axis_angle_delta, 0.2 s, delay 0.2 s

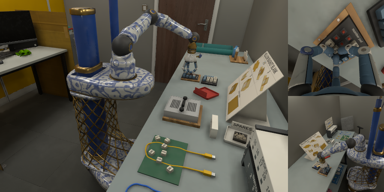R 389 425 34, 0 0 -100, 31 -95 0, 13, tips 0 -15 133, 12 7 133, -12 8 133. Base. Camera 492 -889 521, -28 83 -48, 94 33 2

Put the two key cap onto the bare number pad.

position: 0.0 0.0 -0.4; gripper: 0.0; thumb: 0.0 0.7 0.0; index: -0.8 -0.5 -0.1; middle: 0.8 -0.5 -0.1
base: 0.0 0.0 0.0
